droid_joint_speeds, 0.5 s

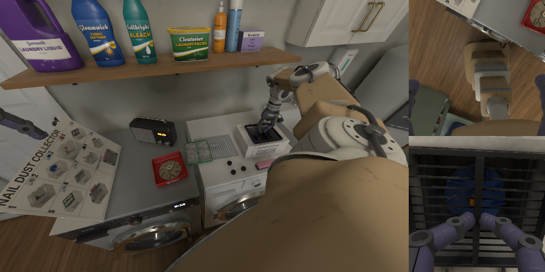R joints 97 73 -133 40 -68 32 6, 247 -708 123, 0 7 -100, 56 83 5, 2, tips 0 -10 145, 0 9 146. L joints 156 -10 -146 72 -34 80 -89, 399 96 485, 0 0 -100, 0 -100 0, 126, tips 0 75 146, 0 -74 147. Torso joints 621. Base. Head -45 44. Camera 75 -62 644, 51 -51 -70, -71 -71 0

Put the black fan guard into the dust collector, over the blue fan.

[0.06, 0.20, 0.16, 0.40, 0.06, -0.40, 0.18, 1.00, 0.000, 0.000, 0.000, 0.000, 0.000, 0.000, -0.01, 0.00, -0.01, -0.01, 0.00, 0.00, 0.00, 0.00, 0.000, 0.000, 0.000, 0.000, 0.000, 0.000, 0.000, 0.000, 0.000, 0.000, 0.00, 0.00]
